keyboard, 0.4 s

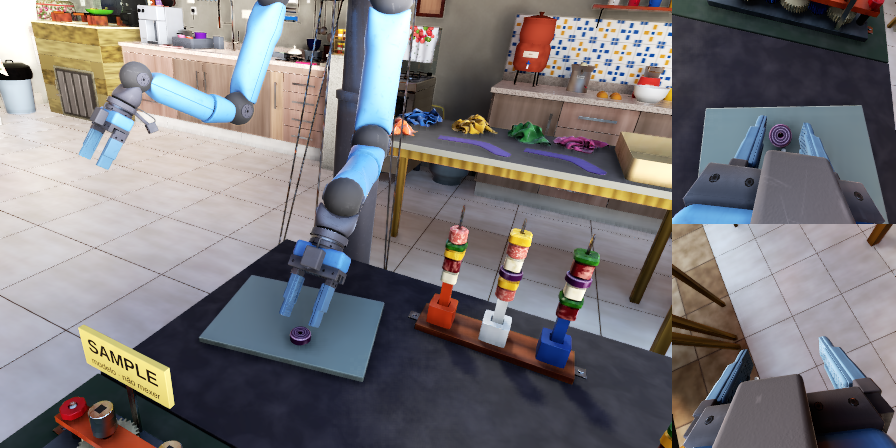R -571 348 1021, -38 82 -43, -75 0 67, 94. L -31 468 604, -29 77 -57, -89 0 45, 48. Base. Camera 536, 3 43 90, 100 -6 0

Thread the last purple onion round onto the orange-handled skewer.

L> f31
